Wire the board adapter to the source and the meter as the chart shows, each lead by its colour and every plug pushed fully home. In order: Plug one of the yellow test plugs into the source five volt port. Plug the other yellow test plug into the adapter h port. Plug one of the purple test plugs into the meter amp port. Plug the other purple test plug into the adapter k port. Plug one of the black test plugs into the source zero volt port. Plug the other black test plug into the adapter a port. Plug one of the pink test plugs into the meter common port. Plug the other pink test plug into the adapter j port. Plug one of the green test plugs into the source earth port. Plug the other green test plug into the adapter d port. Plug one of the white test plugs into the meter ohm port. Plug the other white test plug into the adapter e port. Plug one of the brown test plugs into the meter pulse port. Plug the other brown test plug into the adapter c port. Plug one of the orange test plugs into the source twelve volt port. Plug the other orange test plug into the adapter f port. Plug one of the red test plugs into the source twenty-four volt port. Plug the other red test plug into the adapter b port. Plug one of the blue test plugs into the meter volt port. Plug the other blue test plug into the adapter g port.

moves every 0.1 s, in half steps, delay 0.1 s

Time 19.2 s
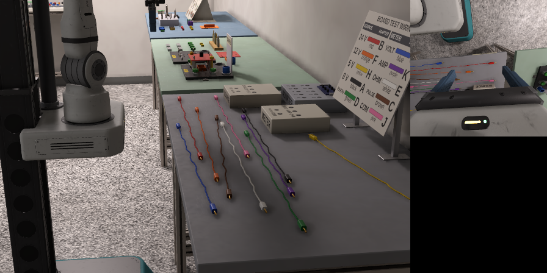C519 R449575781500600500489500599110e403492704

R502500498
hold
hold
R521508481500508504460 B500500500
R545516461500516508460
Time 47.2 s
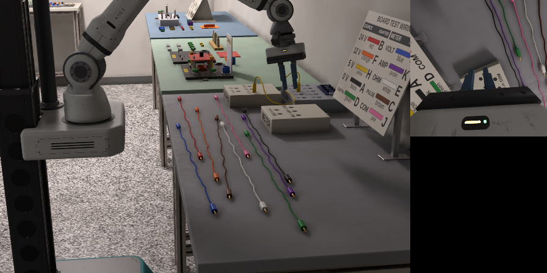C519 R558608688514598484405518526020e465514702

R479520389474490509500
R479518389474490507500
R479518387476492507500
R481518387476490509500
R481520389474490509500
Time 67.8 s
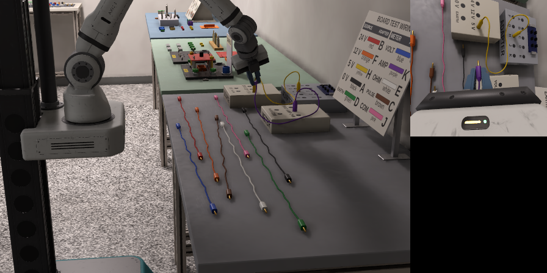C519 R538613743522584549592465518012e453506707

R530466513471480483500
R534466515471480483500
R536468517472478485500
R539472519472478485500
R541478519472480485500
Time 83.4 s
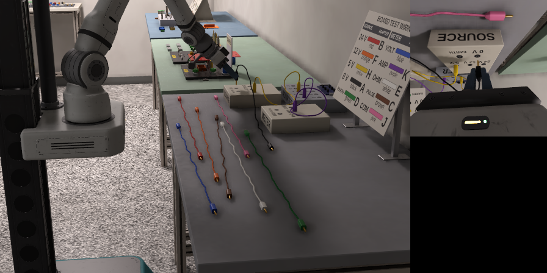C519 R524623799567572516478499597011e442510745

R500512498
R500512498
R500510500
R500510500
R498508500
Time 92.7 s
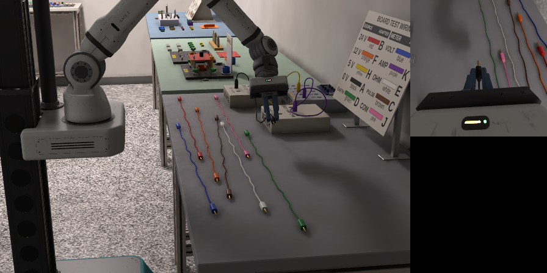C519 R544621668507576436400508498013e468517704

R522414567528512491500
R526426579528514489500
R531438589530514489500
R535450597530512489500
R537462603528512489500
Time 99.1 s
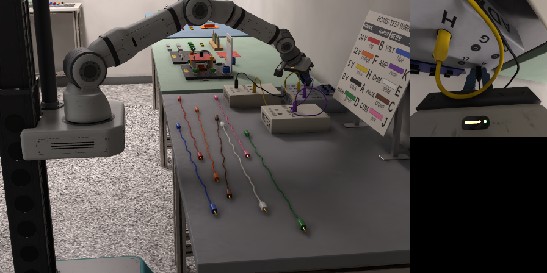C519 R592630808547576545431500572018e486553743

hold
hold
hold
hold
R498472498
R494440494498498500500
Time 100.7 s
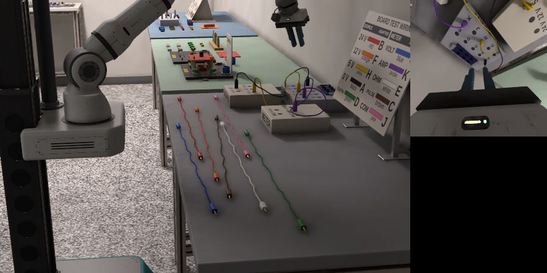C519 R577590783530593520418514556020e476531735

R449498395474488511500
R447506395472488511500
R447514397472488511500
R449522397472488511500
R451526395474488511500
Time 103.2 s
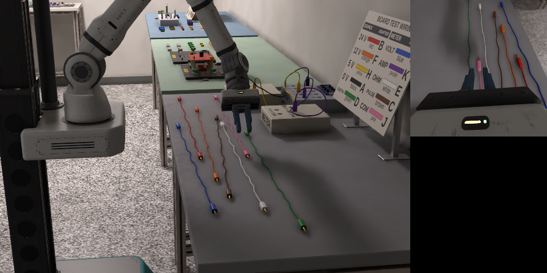C519 R523632660509565425401500489020e466514703

R500510498498500500500
R500500500
hold
R500500496
R501506480
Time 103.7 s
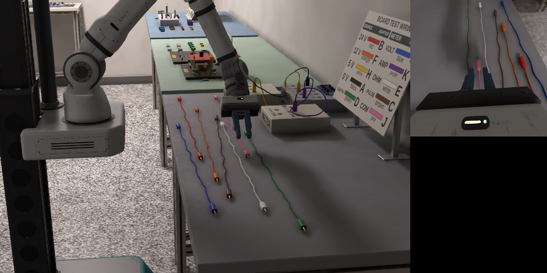C519 R523635659509564424401500488020e469517703

R503514464
R505526458
R505534460
R503534474
R502528488
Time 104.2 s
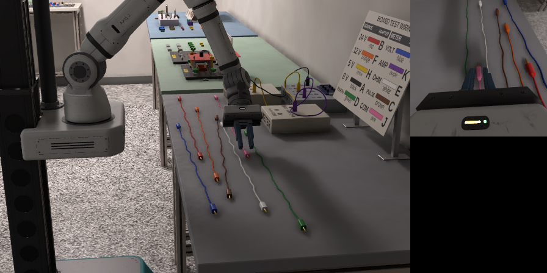C519 R524641650508564424401500489020e473521698

R500514498
hold
R500500500
hold
R500500500500500500480
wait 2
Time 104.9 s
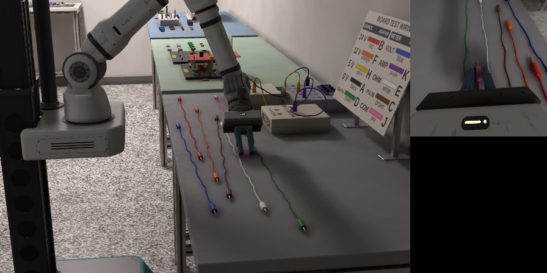C519 R524643649509564424401500488020e475524697

hold
hold
hold
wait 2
R500476502506502496500
R500454502512506494500
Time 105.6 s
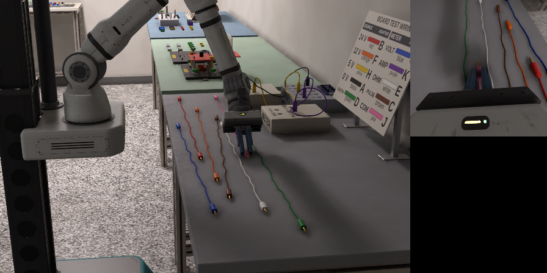C519 R524643649509564424401500489011e475524697

R500440506520512489500
R502440510528516487500
R504438516532518485500
R507438520532518485500
R511440524532518485500
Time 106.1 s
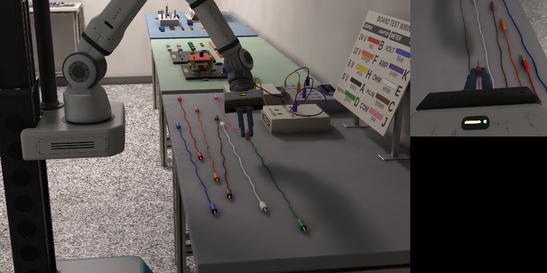C519 R524629652508577437401511501011e461511696

R513442528532518485500
R515444534532518485500
R517448538532518485500
R521452543532518485500
R523454549532518487500
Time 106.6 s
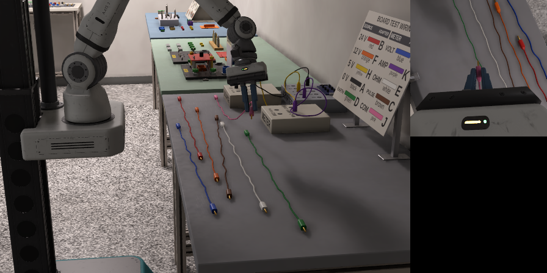C519 R528614660511591460405521522011e449504695

R524458553532518487500
R528464555532518485500
R530468559532518483500
R530472561534518485500
R530476563534518485500
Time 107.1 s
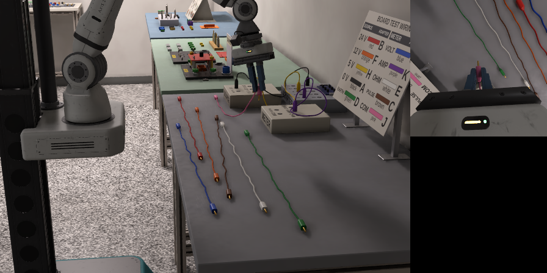C519 R535603674519597485413524544011e443501696

R532478563532518485500
R532482565532518485500
R532486565532518485500
R534494563532518483500
R534502563532518483500
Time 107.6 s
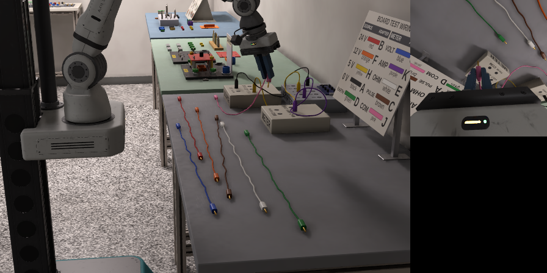C519 R543598692531594509426519564011e442501698

R532514563534518485500
R530526557534518485500
R525540547532518485500
R521552539530516485500
R515570530522512489500
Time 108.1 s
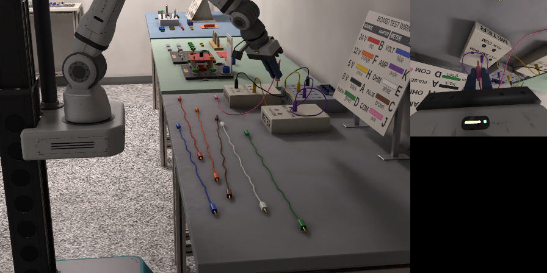C519 R551602707547583529440506580011e446502698

R511582520514508494500
R506578514506504496500
R504560510502502498500
R500532506
hold
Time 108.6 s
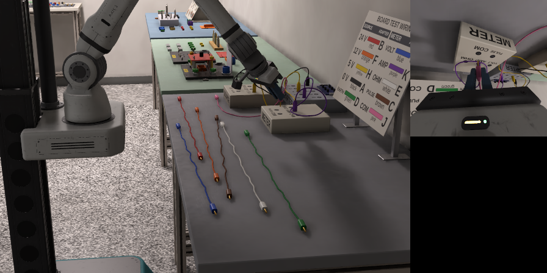C519 R554621713554576535445500584011e458509698

R498500500
hold
hold
hold
hold
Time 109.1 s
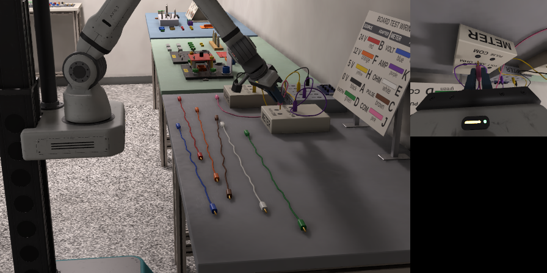C519 R554622713554576535445500584011e459510698

R500506500
R502512500
R500514502
R500512500
R498512500
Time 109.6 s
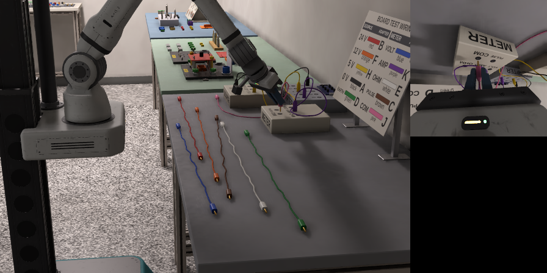C519 R554624713554576535445500584011e460510698

R500512500
R500510500
R500508500
R500506500
hold
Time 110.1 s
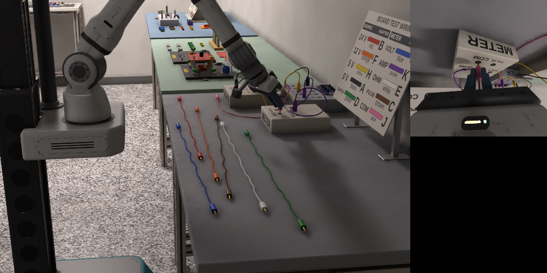C519 R554627713554576535445500584011e462512698

hold
R500512500
R500520500
R500526500
R500526500
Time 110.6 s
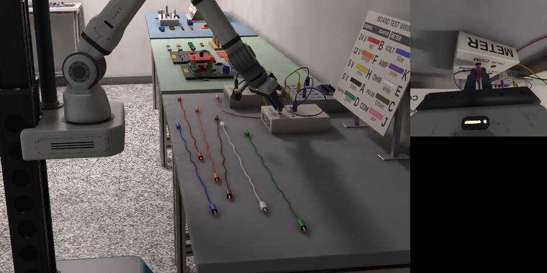C519 R554629713555576535445500584011e463512698

R500528500
R500528500
hold
hold
R500514500
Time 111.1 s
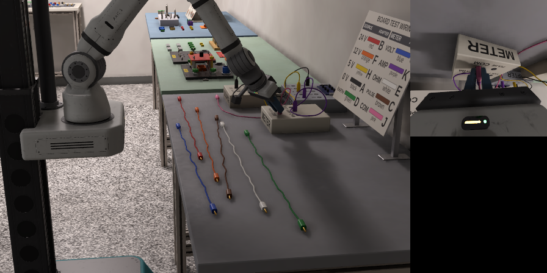C519 R554630713556575536445500584011e464514697

R500506500
R500500500
R500496500
hold
hold
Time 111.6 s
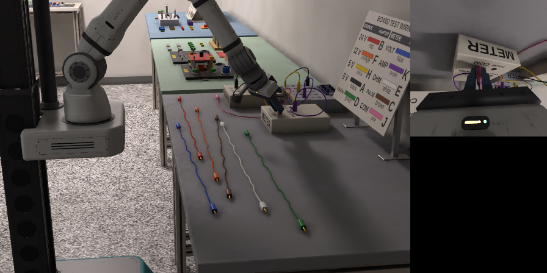C519 R554630713554576535445500584011e464513698

R500498500500500500510
R500500500500500500509
hold
hold
hold
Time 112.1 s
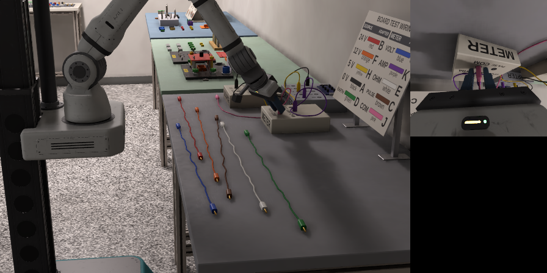C519 R554630713554576535445500584020e464513698

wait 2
R496470498
R494440496504502502500
R490420498512510508500
R490418500520518513500
R488416504525522517500
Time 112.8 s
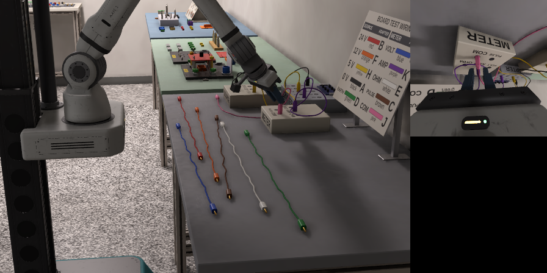C519 R553620713553576536448496585020e457508698

R484416508527522519500
R480418517527522521500
R479420523525522521500
R477424531525524521500
R473428539525524521500
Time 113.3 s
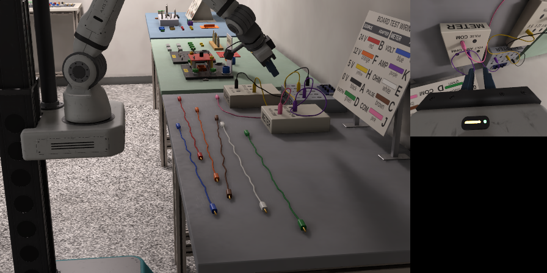C519 R549598716548576543470468590020e444501699

R469436549523522521500
R468442555523522523500
R464452563523522523500
R462462567523522523500
R462472573521522525500
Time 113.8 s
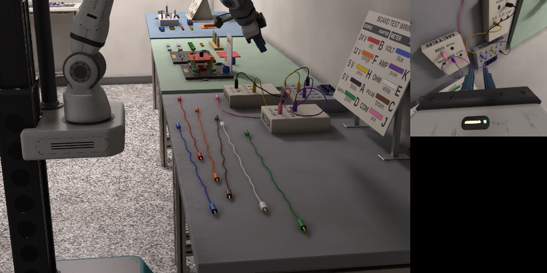C519 R540581729542576549498447585020e431496703

R462478575521522525500
R462488577521520525500
R460492579519520525500
R462500579517522528500
R462504579517522528500
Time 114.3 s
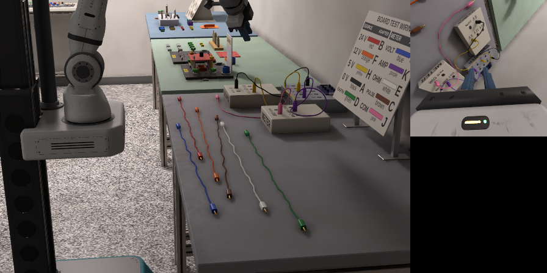C519 R530576749535576555528436571020e425495706

R462510577517522528500
R462516575517522528500
R464526573517522528500
R466534571515522528500
R468540567513520530500
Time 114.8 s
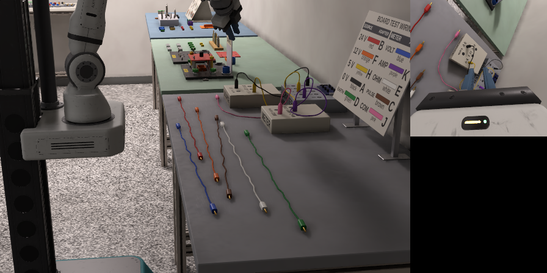C519 R519580770527576559558438553020e424495710

R470548563513520530500
R474556557513522530500
R477562551511522530500
R479568545511522530500
R481574539511522530500
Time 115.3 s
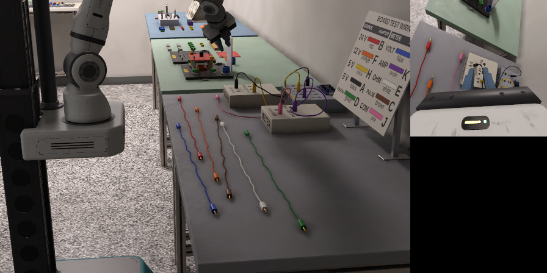C519 R512594786519576563582453533020e431497716

R485576532509522532500
R487578528507520532500
R491580522507520530500
R493580518507522530500
R492580514505522532500
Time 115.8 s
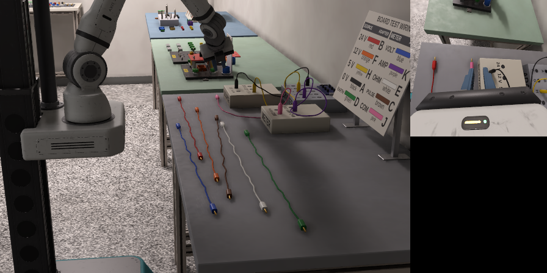C519 R508614795510575565597477512020e444504725

R494580510505520530500
R496570506503514522500
R498554504500508512500
R500528502500504506500
R500508500
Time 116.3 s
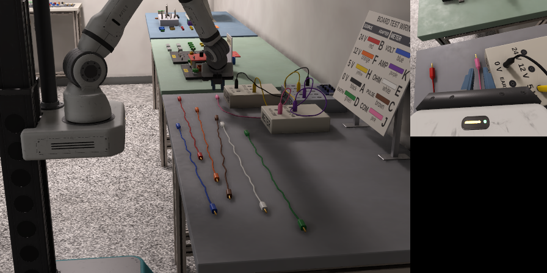C519 R506634797503575566600499496020e458514733

hold
hold
R498506516
R499512532
R497520542
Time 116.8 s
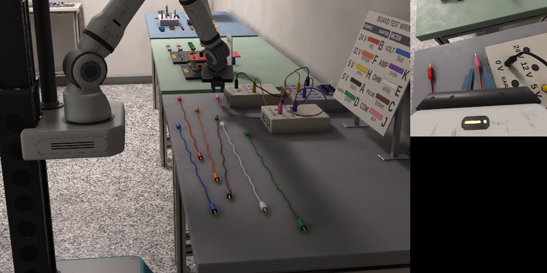C519 R506635798503574567600500496020e459515734

R497524540
R497528528
R498526516
R490516506502502500500
R482506503
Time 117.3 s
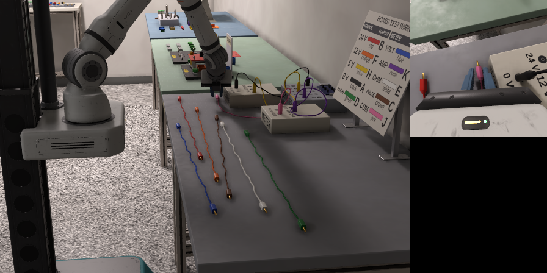C519 R506642807503575566600500496020e461520740

R484504498
R494506498
R500506500
R500504500
R500502500
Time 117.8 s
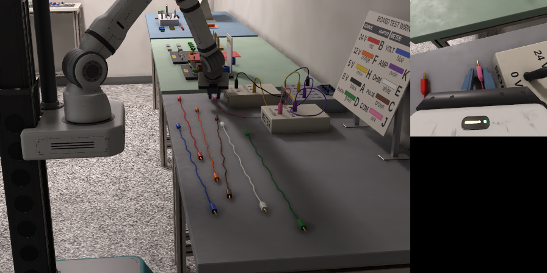C519 R503644807503574567600500495020e461520741

hold
hold
hold
R500500500500500500480
hold
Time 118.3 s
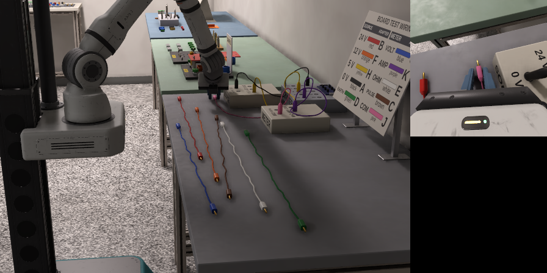C519 R503644807503574567600500495020e462520741

hold
hold
hold
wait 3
R500474500496496496500
R500448498490492492500
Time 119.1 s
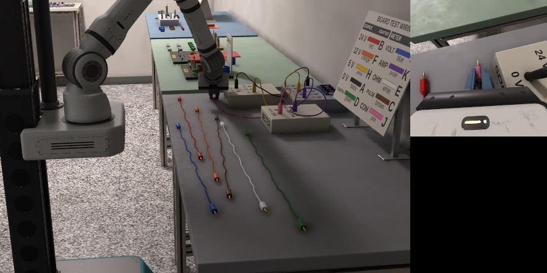C519 R503644807503574567600500495011e462520741

R500428496482488489500
R502420494476484487500
R506416492472482485500
R508416488471482483500
R510416486471482483500
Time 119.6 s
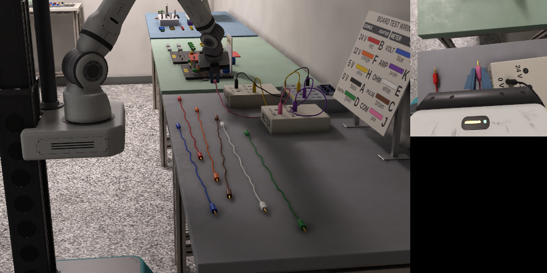C519 R504626806504584554599490508011e449510736

R511418482471482483500
R517418477471482483500
R523420471471482483500
R531426463471482483500
R539436457471482483500
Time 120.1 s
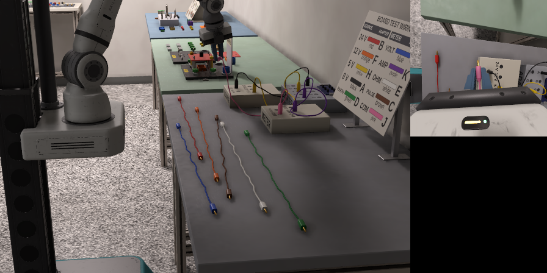C519 R508604800512594532593478528011e438503731

R550454447471482483500
R558472438470482485500
R566488436470482485500
R572496442471480483500
R577498448471480483500
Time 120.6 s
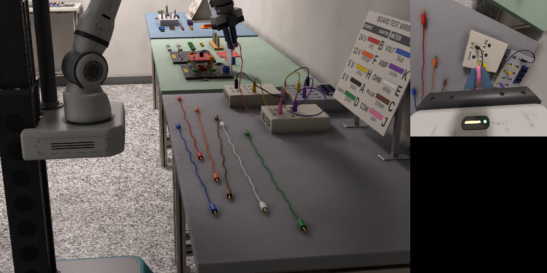C519 R522593786523597510583475549011e438502729

R581500456471482483500
R587500468471482481500
R589500479471482481500
R590498489471480483500
R592500497471480483500
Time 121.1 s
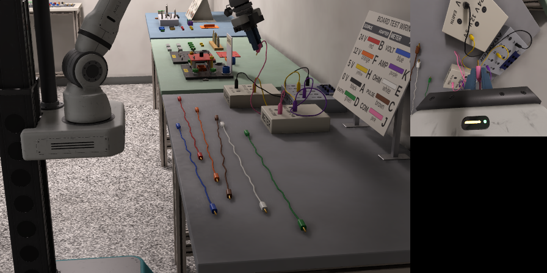C519 R544592776538592491569478569011e448508733

R592508503471482483500
R588518505471482483500
R582534506473480481500
R574548502473480481500
R558562500471480483500
